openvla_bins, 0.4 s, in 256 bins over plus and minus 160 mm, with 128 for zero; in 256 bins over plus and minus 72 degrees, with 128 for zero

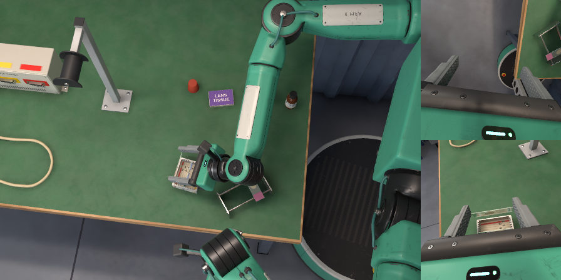R -83 63 1380, -79 -4 61, 29 -91 31, 74. L 35 278 1168, 3 34 94, 33 -89 31, 110. Camera 1403, -3 -34 -94

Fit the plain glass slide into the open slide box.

127 131 135 126 136 126 166 128 128 128 128 128 128 255
